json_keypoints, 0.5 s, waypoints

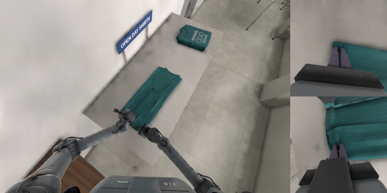R 275 45 821, 27 44 -86, 83 -55 -2, 9. L 380 201 822, 26 43 -87, 84 -55 -2, 10. Base. Head 2 69. Camera 216 2 1679, 36 1 -93, 3 -100 0
{"right": {"points": [242.6, -7.3, 924.2, 262.5, 53.1, 821.4, 286.7, 37.2, 820.8]}, "left": {"points": [349.1, 149.7, 925.7, 392.7, 192.9, 821.5, 367.9, 209.2, 822.1]}, "base": [0.0, 0.0, 0.000], "head": [0.032, 1.200]}

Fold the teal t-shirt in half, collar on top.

{"right": {"points": [247.2, -11.3, 921.5, 267.4, 47.1, 817.9, 289.1, 32.8, 817.3]}, "left": {"points": [353.3, 146.3, 923.7, 395.7, 190.2, 819.6, 373.4, 204.9, 820.1]}}
